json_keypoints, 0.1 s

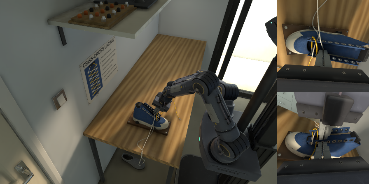R 489 -77 116, 34 85 -41, 83 -6 56, 3. L 490 -46 123, 36 -3 -93, 93 -7 36, 3. Base. Camera 363 818 1047, 21 -73 -65, -96 -28 0
{"right": {"points": [447.9, -179.0, 165.2, 479.5, -76.8, 109.6, 498.2, -78.1, 122.3]}, "left": {"points": [446.9, -42.4, 234.8, 500.1, -46.4, 126.7, 479.0, -44.7, 118.6]}, "base": [0.0, 0.0, 0.000]}

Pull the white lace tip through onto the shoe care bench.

{"right": {"points": [447.8, -179.1, 165.3, 480.4, -77.0, 110.5, 496.9, -78.2, 121.7]}, "left": {"points": [446.8, -42.1, 235.2, 500.2, -46.3, 127.2, 478.5, -44.6, 118.9]}}
